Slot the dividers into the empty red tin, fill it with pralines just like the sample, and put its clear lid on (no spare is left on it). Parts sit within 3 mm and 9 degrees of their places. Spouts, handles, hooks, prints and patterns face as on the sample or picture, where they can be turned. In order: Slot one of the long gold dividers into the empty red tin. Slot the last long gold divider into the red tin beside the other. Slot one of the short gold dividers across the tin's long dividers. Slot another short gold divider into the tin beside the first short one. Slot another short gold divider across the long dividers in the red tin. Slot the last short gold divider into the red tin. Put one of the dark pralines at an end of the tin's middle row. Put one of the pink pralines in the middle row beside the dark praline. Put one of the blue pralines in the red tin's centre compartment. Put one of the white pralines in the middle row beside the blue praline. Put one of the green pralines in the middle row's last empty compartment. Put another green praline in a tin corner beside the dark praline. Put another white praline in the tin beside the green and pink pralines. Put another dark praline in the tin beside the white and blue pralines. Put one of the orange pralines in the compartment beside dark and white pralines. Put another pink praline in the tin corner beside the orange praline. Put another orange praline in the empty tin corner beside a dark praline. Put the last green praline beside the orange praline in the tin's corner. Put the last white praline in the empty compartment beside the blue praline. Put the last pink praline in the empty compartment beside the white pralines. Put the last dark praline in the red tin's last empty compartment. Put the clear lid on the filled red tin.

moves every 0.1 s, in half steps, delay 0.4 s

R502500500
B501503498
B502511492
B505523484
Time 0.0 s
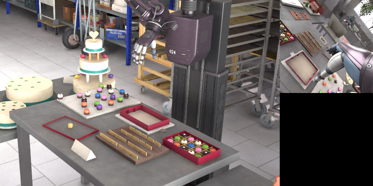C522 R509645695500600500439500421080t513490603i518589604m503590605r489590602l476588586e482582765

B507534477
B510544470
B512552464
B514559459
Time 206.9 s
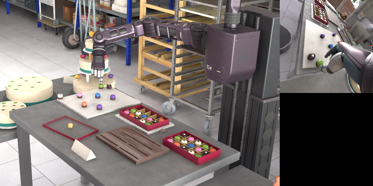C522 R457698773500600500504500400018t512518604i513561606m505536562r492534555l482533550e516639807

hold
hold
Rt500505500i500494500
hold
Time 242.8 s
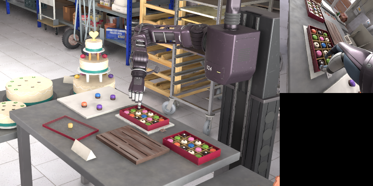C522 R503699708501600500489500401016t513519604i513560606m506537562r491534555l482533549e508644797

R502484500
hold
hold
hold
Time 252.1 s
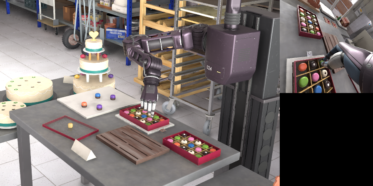C522 R513694671500600501489501401000t513531605i513547605m505537562r492534556l482533550e495650757

hold
R504502496
R506500496i500501500
hold
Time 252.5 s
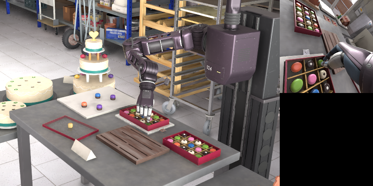C522 R511700669500600501489501401000t513531605i513547605m505537562r492534556l482533550e496653757

R504500498
Rt500500499
R502496498
R502490498
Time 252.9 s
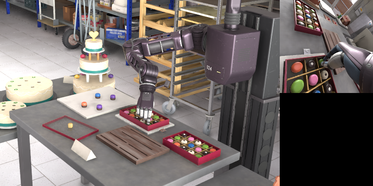C522 R511701669500600500489500401000t513531605i514547605m505537562r492534556l482533550e496653756

R502480498
R502474500
R502472500
R502476500
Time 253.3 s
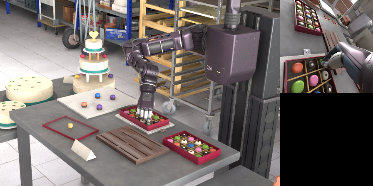C522 R511700668500600500489500401000t513531604i514548605m505537562r492534556l482533550e496653756

R502484500
hold
hold
hold
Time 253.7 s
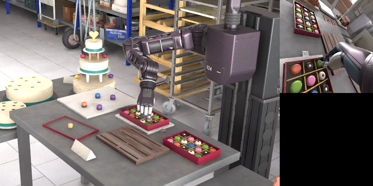C522 R511696668500600500489500401000t513531604i514548605m505537562r492534556l482533550e495650756

R523498513
R541496528
R554496539e501498524
R556498541
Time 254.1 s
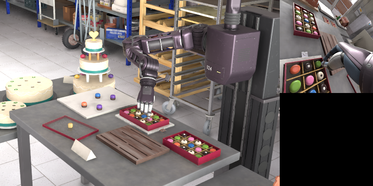C522 R511694669500600500489500401000t513531604i514548605m505537562r492534556l482533550e495650756

R550504538
R539510528
R525522517
R510532505
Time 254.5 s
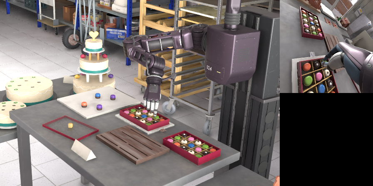C522 R520694675500600500488500401000t513531604i514548605m505537562r492534556l482533550e495650760

R504532500
R502524500
R502514500
R502504502
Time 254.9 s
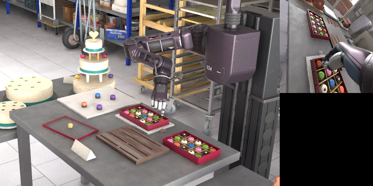C522 R526698679500600500488500401000t513531604i514548605m505537562r492534556l482533550e496654762

Rt500499500
R504500502t500501500i500498500m500500499r500500499l500500499
Rm500500498r500500498l500500498
R502500500i500498499
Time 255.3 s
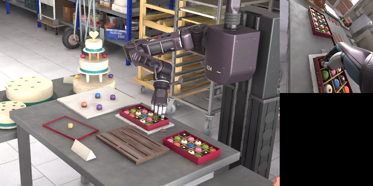C522 R526701680500600500489500401000t513531604i514548605m505537562r492534556l482533550e497656763

R502496500t500502500i500498499m500500498r500500498
R502492500l500500499
R502482498r500501499
R502474498t500498501i500503501m500500502r500500502l500500501
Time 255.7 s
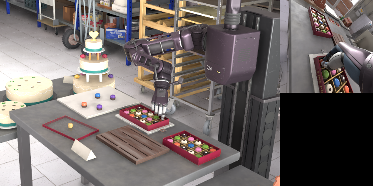C522 R526701680500600500489500401000t513532604i514546605m505537561r492534554l482533549e497656763

R502472498r500500502
R502474500
Rm500500501r500500501l501500501
R502494500
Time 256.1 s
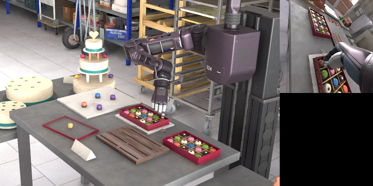C522 R526698680500600500488500401000t513533604i514545604m505537560r492534553l482533548e496654763

hold
hold
R486498491
R471496481
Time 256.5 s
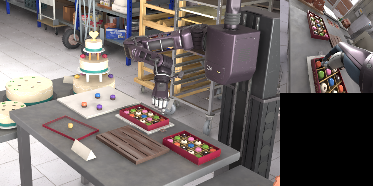C522 R526695680500600500489500401000t513530605i514548605m505537562r492534555l482533550e496652763

R465500478
R471508481
R483522489
R494532496
R500532498
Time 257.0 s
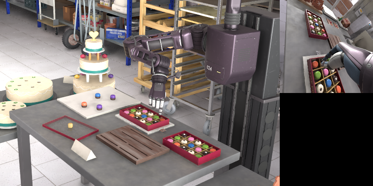C522 R520695677500600501489501401000t513530605i514548605m505537562r492534555l482533550e496651762

R502524498
R502512496e500500496
R502506492
R501504490i499501501
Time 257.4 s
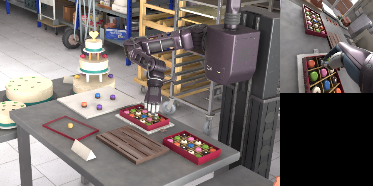C522 R519700676500600501489501401000t513530605i514548605m505537562r492534555l482533550e496654762

R501504490i499502501
R502502494i499503501
Ri499505501
R502498498
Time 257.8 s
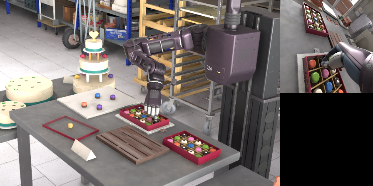C522 R519701675500600500489500401000t513530605i514545605m505537562r492534555l482533550e496654761

R502494498i499505501
R502484498
R502476500i500501500
R502472500i500498500
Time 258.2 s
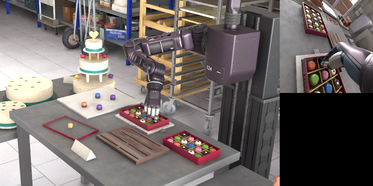C522 R519701674500600500489500401000t513530605i513547605m505537562r492534555l482533550e496654760

R502474500
R502482498
hold
hold
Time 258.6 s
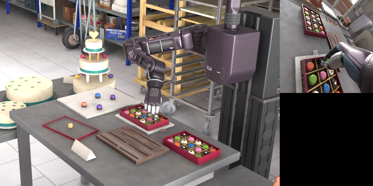C522 R519697674500600500489500401000t513530605i513550606m505537562r492534555l482533550e496652760

R502500500
hold
R502500496
R501502490
R501512488
R500526492
R502530496
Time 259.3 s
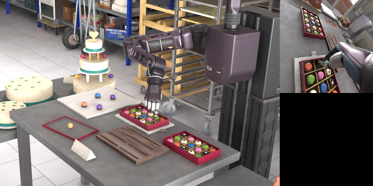C522 R519695674500600500489500401000t513530605i513548606m505537562r492534555l482533550e495650759

R502526500
R502516502
R502508504
R502502506
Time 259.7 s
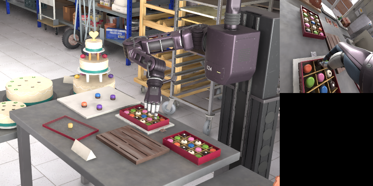C522 R518698673500600501489501401000t513530605i513548606m505537562r492534555l482533550e496653758

R503500510
R502500508
Ri500500499
R504498500
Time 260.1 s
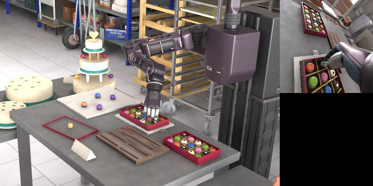C522 R518701673500600500489500401000t513530605i513548606m505537562r492534555l482533550e496654759

R502494498
R502486498
R502476500
R502472500i500499500
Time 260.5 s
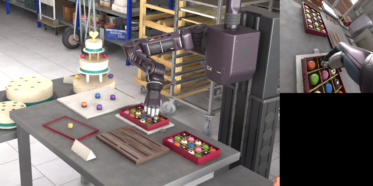C522 R519701674500600500488500401000t513530605i513548605m505537562r492534555l482533550e496654760

R502472500
R502480498
Ri500501501
hold
